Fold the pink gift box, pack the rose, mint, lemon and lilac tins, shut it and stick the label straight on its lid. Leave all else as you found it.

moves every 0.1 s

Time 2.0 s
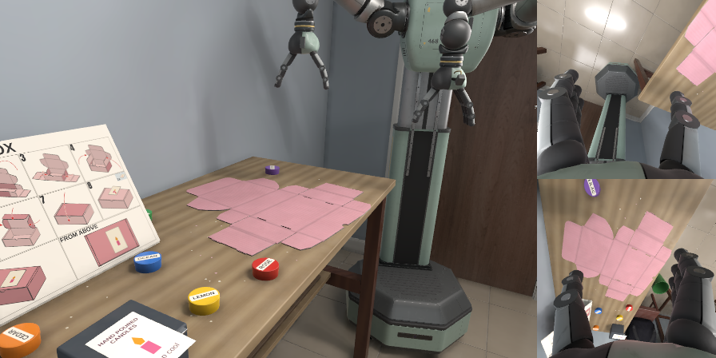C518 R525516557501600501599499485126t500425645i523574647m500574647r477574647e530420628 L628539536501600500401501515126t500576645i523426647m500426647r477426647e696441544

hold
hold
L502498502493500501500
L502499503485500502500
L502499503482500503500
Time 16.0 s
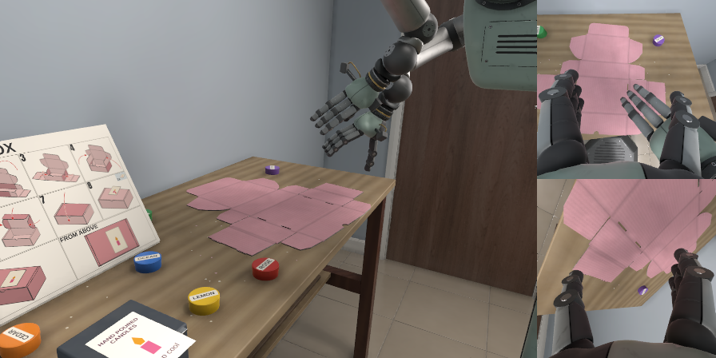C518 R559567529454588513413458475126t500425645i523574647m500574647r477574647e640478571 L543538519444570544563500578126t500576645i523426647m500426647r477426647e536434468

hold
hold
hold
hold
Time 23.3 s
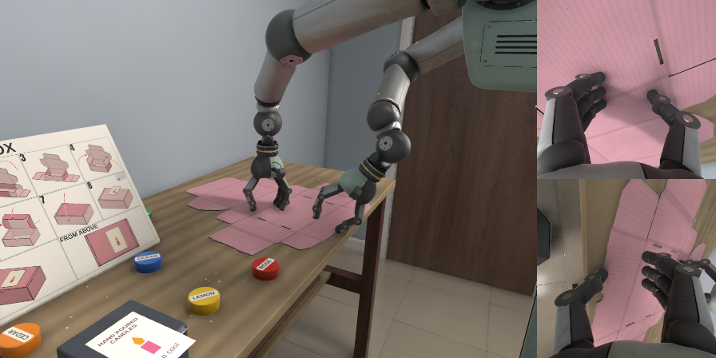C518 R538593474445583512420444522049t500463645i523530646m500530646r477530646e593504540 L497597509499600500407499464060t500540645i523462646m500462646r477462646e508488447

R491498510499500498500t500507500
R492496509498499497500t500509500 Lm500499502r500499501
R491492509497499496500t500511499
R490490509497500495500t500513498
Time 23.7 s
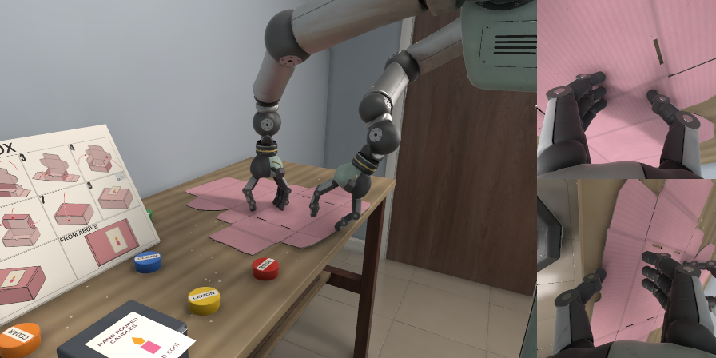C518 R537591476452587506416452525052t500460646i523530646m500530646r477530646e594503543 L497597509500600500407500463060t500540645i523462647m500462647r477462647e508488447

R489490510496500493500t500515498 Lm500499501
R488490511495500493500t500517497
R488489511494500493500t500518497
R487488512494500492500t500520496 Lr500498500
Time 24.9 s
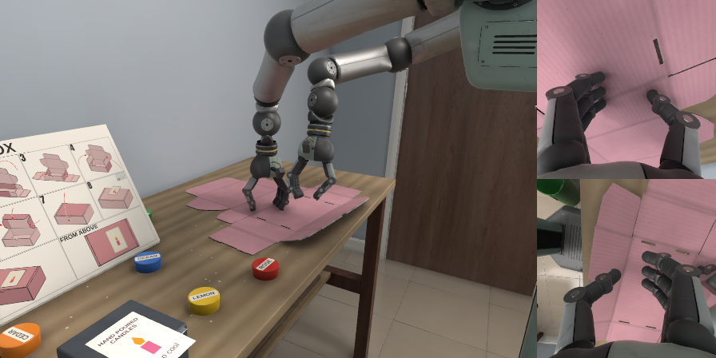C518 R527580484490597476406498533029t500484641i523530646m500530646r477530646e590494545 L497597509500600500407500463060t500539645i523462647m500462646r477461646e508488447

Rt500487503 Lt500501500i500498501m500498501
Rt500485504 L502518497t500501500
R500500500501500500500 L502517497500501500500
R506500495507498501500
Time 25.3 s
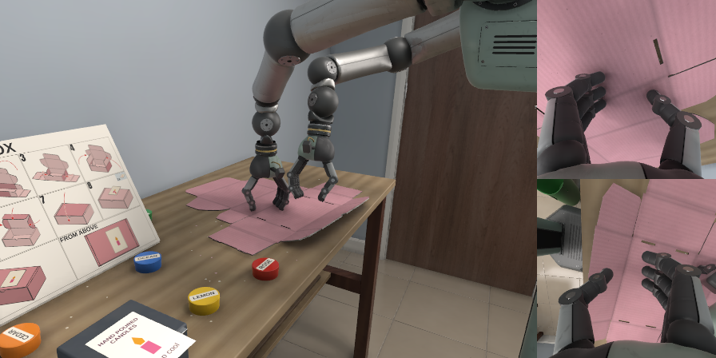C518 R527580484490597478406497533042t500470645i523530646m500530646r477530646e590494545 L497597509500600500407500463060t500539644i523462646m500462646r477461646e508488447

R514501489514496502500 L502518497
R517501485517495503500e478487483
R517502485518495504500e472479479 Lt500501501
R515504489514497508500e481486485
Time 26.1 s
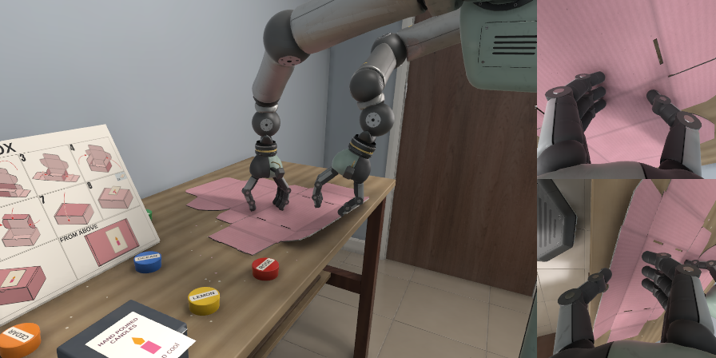C518 R540584475461591510411459521044t500469645i523530646m500530646r477530646e582492537 L497597509500600500407500463060t500539645i523462646m500462647r477461647e508488446

R509514494504500518500e522533504
R506516497504500518500e518521506
R503518501504500517500e496494500
R496514510503500513500e481475497 Lt500502501i500499501m500499501
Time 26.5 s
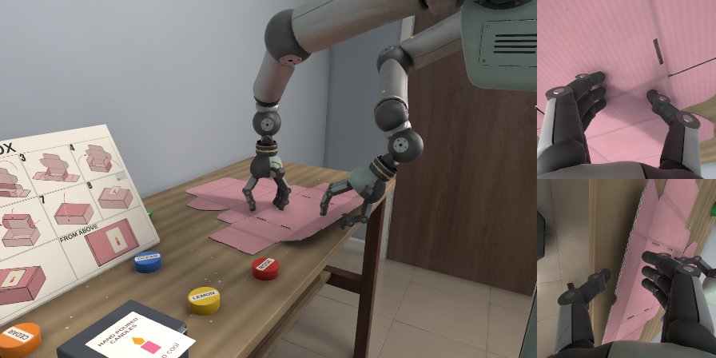C518 R542591474439578515424437518044t500469645i523530646m500530646r477530646e587500538 L497597509500600500407500463060t500539645i523462647m500462647r477462647e508488447

R488505519502500509500e483470500
R490494522501500506500e494474509
R497484522501499504500e502476517
R500480525500496503500e498462515 Lr500501500
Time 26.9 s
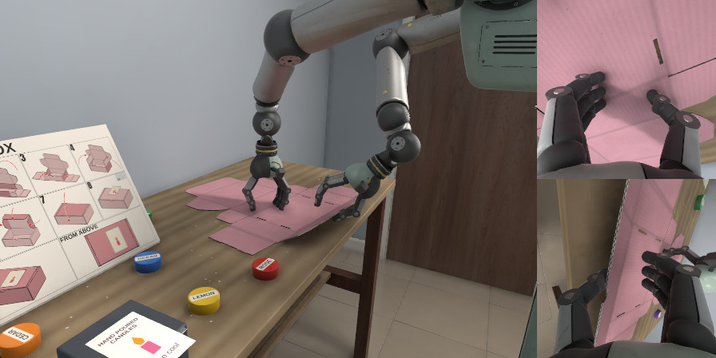C518 R539588482433573516429431516045t500468645i523530646m500530646r477530646e584489541 L497597509500600500407500463060t500539645i523462647m500462647r477462647e508488447

R500480527500493503500e491449509
R500486523500493501500t500502499e508470518
R499491520501493500500e530497531
R498494520500493501500t500504499e536507531
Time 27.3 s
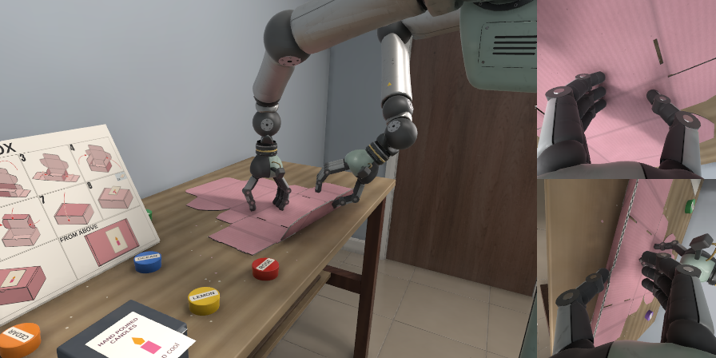C518 R540582492430571509429430509047t500465645i523530646m500530646r477530646e588477550 L497597509500600500407500463060t500540645i523462646m500462647r477462647e508488447

R497494520500493502500t500505499e530501524
R495494524501490502500e530495523 Lm500498501
R493495529501486502500t500506499e537491526
R488500533500484501500t500506499e538491524
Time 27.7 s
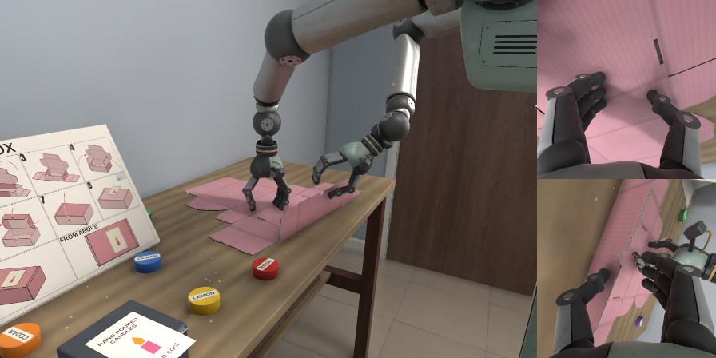C518 R538579502428569497431428497045t500467645i523530646m500530646r477530646e603476560 L497597509500600500407500463060t500540645i523462646m500462647r477462647e508488447

R484505532500484500500e534497518
R483509525501488500500t500505499e524503511
R484511517501492500500e515510505
R489509508500496500500t500502500e507510501
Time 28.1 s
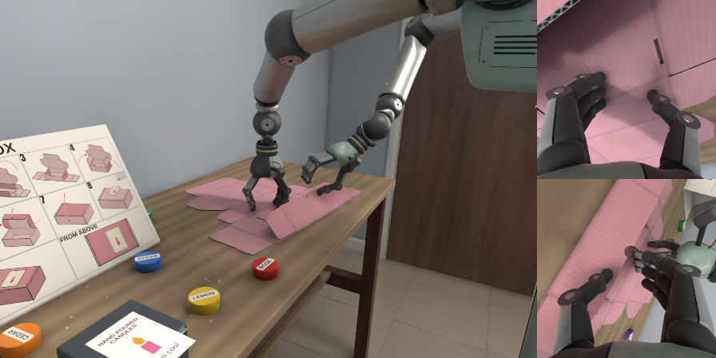C518 R533583510429569486432428486041t500471644i523530646m500530646r477530646e613477565 L497597509500600500407500463060t500540645i523462646m500462646r477462646e508488447

Rt500501500 Li500498502
Rt500499501 Lm500497501
Lr500500501
Rt500498501
R495503503t500497501 Li500497502
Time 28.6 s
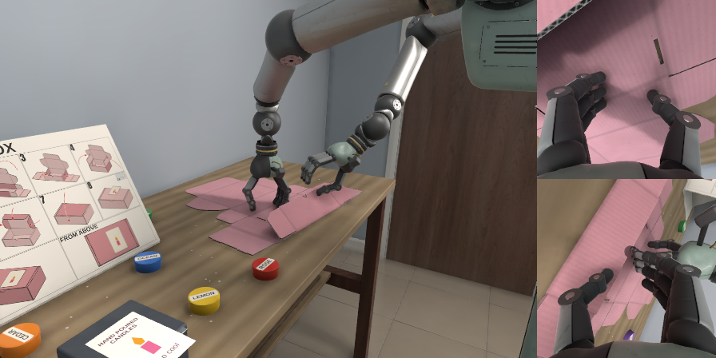C518 R532583510429569486432428487041t500471644i523530646m500530646r477530646e614477566 L497597509500600500407500463060t500540645i523463647m500463647r477462647e508488447

Li500497501
Rt500496501 Lt500501500
Rt500496502
Rt500496502
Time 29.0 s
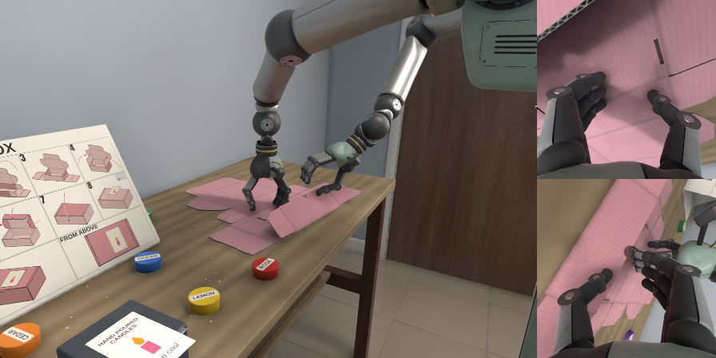C518 R532583510429569486432428487042t500471644i523530646m500530646r477530646e614477566 L497597509500600500407500464060t500540645i523462647m500463647r477462647e508488447

Rt500495502 Li500496501m500496500r500499500
Lm500496501
hold
Rt500495501 Lt500501501m500496501
Rt500494501
R496504503501499500500
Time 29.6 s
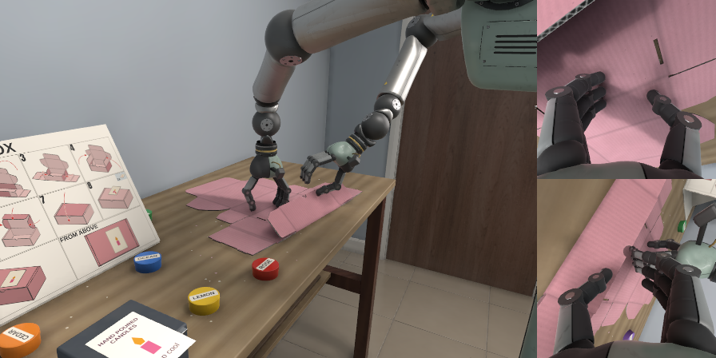C518 R532582511429569485432428487043t500470645i523530646m500530646r477530646e614477566 L497597509500600500407500463060t500540644i523462646m500462646r477462646e508488447

R495493507503494500500e508495504
R495479512506488499500t500494501e518486509 Lt500501502
R498473515507485497500e521480510
R502473514507483494500t500496500i500502500m500502500r500502500e521479509
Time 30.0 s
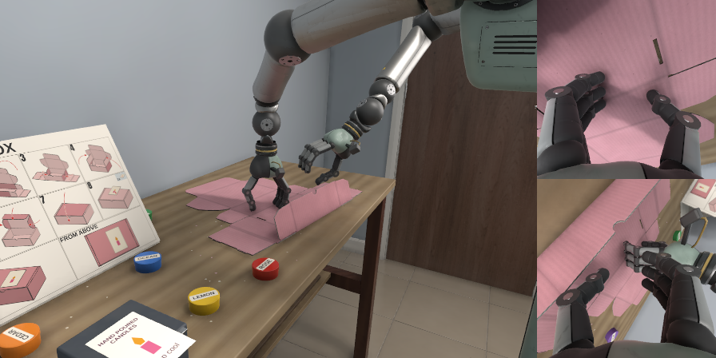C518 R532573515435573479434432469048t500465646i523530646m500530646r477530646e620471569 L497597509500600500407500463060t500539645i523462646m500462646r477461646e508488447

R512478511505479493500t500496500i500505500m500505500r500505500e527485509
R522484509503474494500t500495499i500508500m500508500r500508500e533495508 Li500497502m500497501r500501501
R530488507501470496500t500493499i500511500m500511500r500511500e534497507
R534490505500470496500t500490499i500512500m500512500r500512500e523493504 Lt500502501
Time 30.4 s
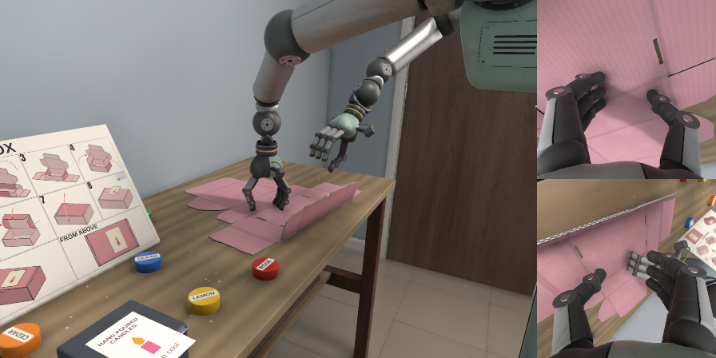C518 R543567518452578460448438442062t500459645i523539647m500539647r477539647e633467572 L497597509500600500407500463060t500539645i523462647m500462647r477462647e508488447

R536494503498473497500t500489500i500512500m500512500r500512500e515491503
R535497500496479498500t500489500i500510500m500510500r500510500e517496502
R538505496493491501500t500493500i500507500m500507500r500507500e535512501
R540511493489503503500e548520499
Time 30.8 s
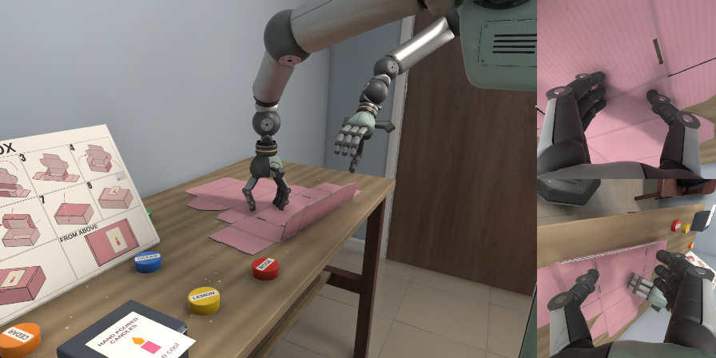C518 R557565518463576446462435435082t500449645i523549647m500549647r477549647e645467573 L497597509500600500407500464060t500539645i523462647m500462647r477462647e508488447

R534521493490507503500t500498500e539520497
R522529496493505503500e518518497
R507533499496503502500 Li500497501
R497535501498501501500
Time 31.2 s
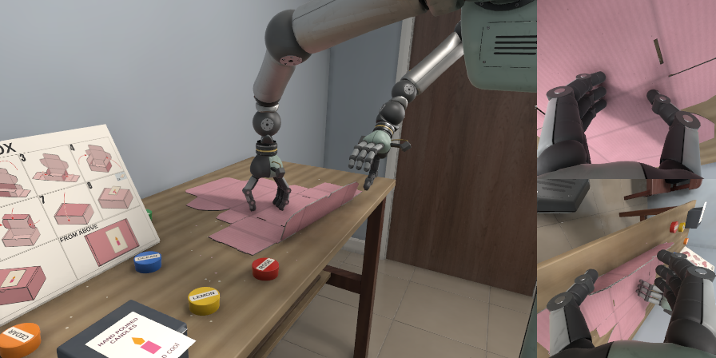C518 R568578516456567440460426446085t500448645i523551647m500551647r477551647e654475572 L497597509500600500407500464060t500540645i523462647m500462647r477462647e508488447

R491530503498500501500
R488524506498500501500
R485514510499499501500 Lt500502500
R483505515500498501500 Li500496501
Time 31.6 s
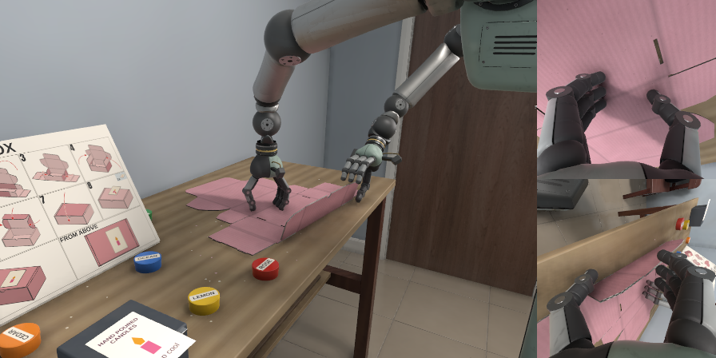C518 R564587518455565438462424447086t500448645i523551647m500551647r477551647e647482571 L497597509500600500407500464060t500540645i523462647m500462647r477462647e508488447

R480500516501496502500
R478500514502494502500 Li500496501
R475500510503492502500
R471500505504491503500e467498497
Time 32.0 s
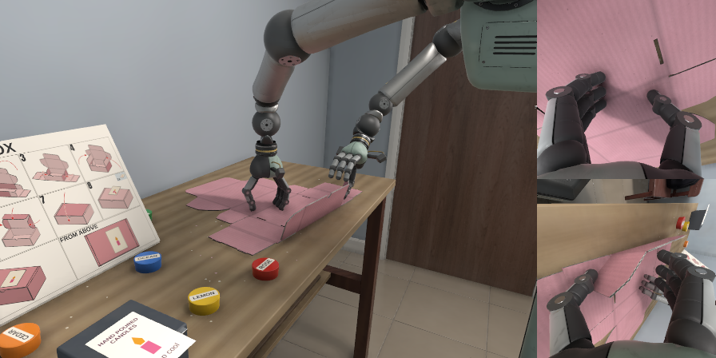C518 R553587525459565436471424442085t500448645i523551647m500551647r477551647e638483570 L497597509500600500407500464060t500540644i523462646m500462647r477462647e508488446

R469500496504491504500e466498495
R468500488505491504500 Lt500501501m500496501
R472500480504494503500
R477499475502497502500
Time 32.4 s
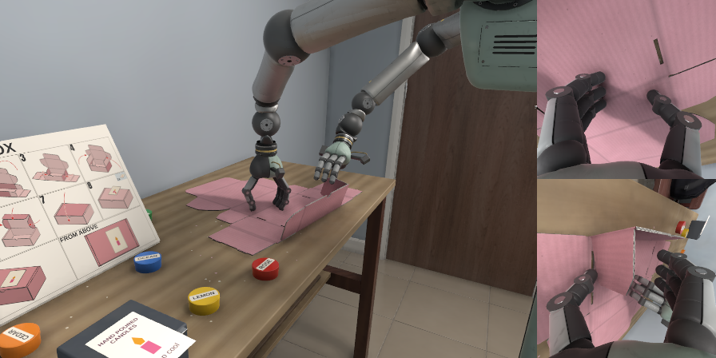C518 R541587519463567435481427435086t500447645i523551647m500551647r477551647e624483568 L497597509500600500407500464060t500540644i523462646m500462647r477462647e508488446

R485500470501499501500 Li500496501
R491500467 Lt500501502
R500501467
R506500470
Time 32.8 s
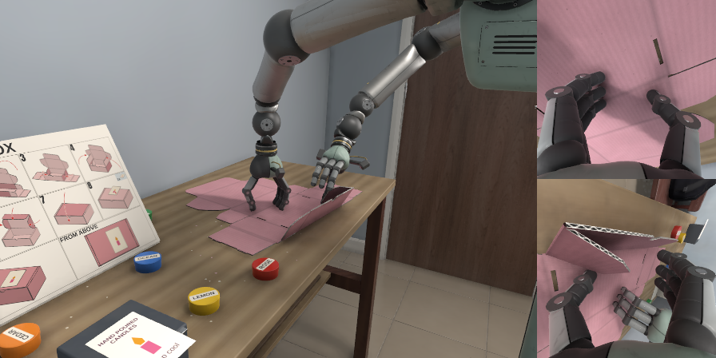C518 R539587505463567436482427434087t500446645i523551647m500551647r477551647e621485566 L497597509500600500407500464060t500539645i523462646m500462647r477462647e508488446

R503500490
R496501514t500502500e497497500 Lt500502501
R494501529 Lr500501500
R499500531
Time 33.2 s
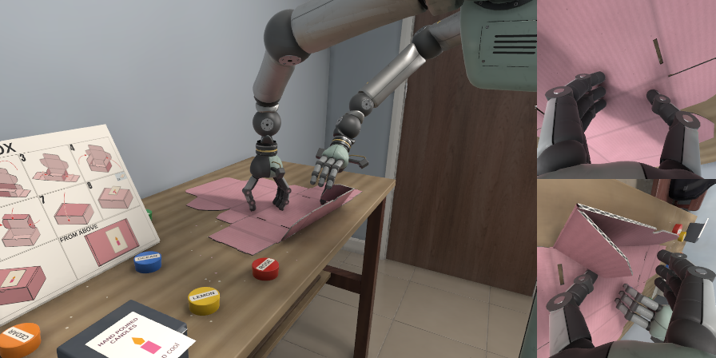C518 R538587511463567436482427434086t500447645i523551647m500551647r477551647e621484566 L497597509500600500407500464060t500539645i523462646m500462647r477462647e508488447

R507499530500501499500
R514498527501502498500t500501500i500499500m500499500r500499500
R516497524502502498500t500504500i500496500m500496500r500496500
R515496522502503498500t500508500i500492500m500492500r500492500
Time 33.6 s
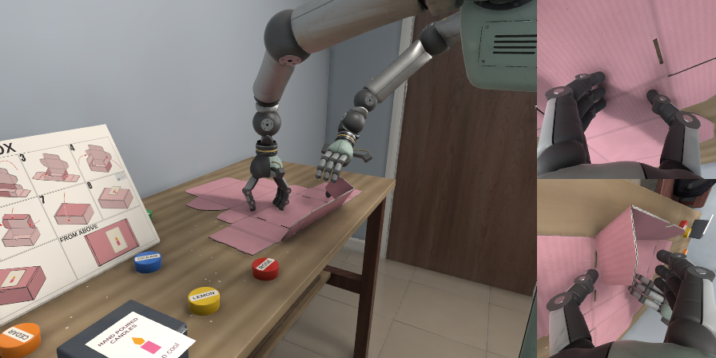C518 R545585522462569438479428433082t500449645i523549647m500549647r477549647e627481569 L497597509500600500407500464060t500539645i523462646m500462647r477462646e508488447

R512495522502503498500t500511500i500489500m500489500r500489500
R510494522503504498500t500510500i500488500m500488500r500488500e512488505
R508493523504504499500i500488500m500488500r500488500e514490505
R508493523504504499500t500505500i500489500m500489500r500489500e518495504
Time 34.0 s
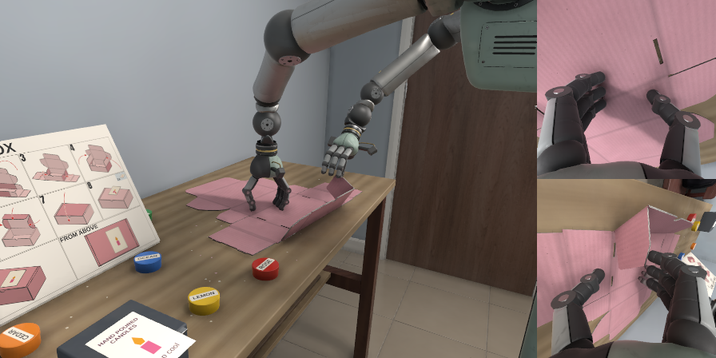C518 R550583532460572444474432431059t500459645i523536647m500536647r477536647e634477571 L497597509500600500407500464060t500540645i523462646m500462646r477462646e508488447

R508494523503504499500t500506500i500495500m500495500r500495500e518497503
R508495524503504499500i500495500m500496500r500496500
R506497530504505499500t500505500
R505499539504506498500t500505500i500498500
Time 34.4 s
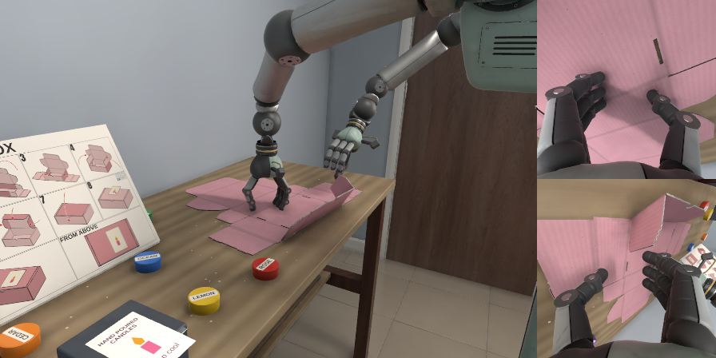C518 R553581545457576451468436430050t500464645i523530647m500531647r477531647e641475572 L497597509500600500407500464060t500540645i523462646m500462646r477462646e508488446

R504502545504507498500t500505500
R502503548504508498500t500504499i500497499m500497499r500497499
R501508542503507498500t500501500i500499500m500499500r500499500
R500513535503506498500t500501500i500501500 Li500496502
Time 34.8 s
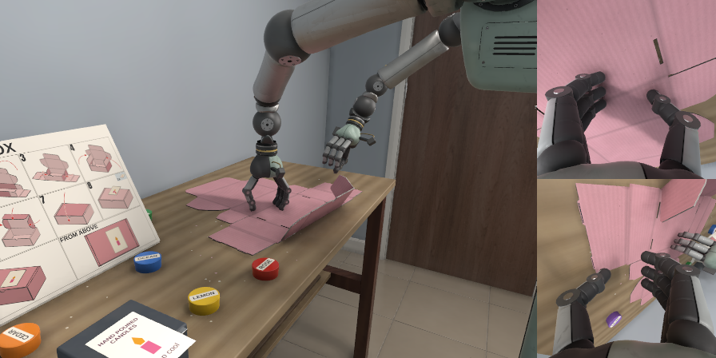C518 R555583564455579459458441431044t500467645i523529646m500529646r477529646e642474572 L497597509500600500407500464060t500540645i523462646m500462646r477462646e508488446

R498519520502504498500t500501500i500501500e487507498
R496525505 Lt500502500
R497524499
R498517499
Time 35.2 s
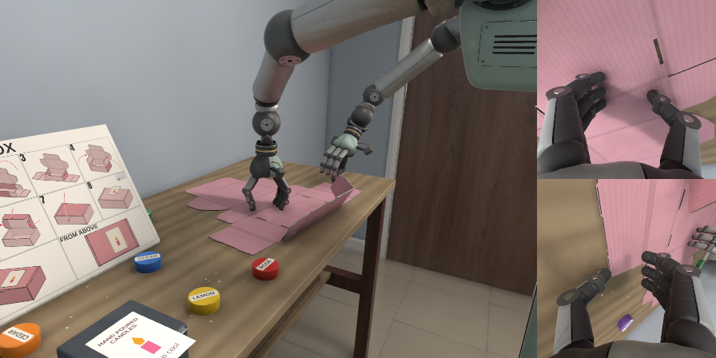C518 R554592567455580461456442431044t500468645i523530646m500530647r477530647e637479571 L497597509500600500407500464060t500540645i523462647m500462647r477462646e508488447

R499509500
hold
Lt500502501
Rt500498501
R499501499
R495501494 Lr500501501
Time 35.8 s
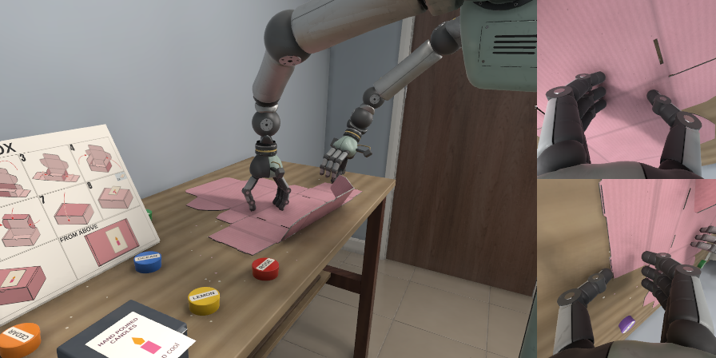C518 R554594568455580461456442431042t500470644i523530646m500530647r477530647e637481571 L497597509500600500407500464060t500540644i523462647m500462647r477462646e508488447

R490501488t500497501
R490501488
R493501492t500497501
R494502493 Lt500502502i500495501
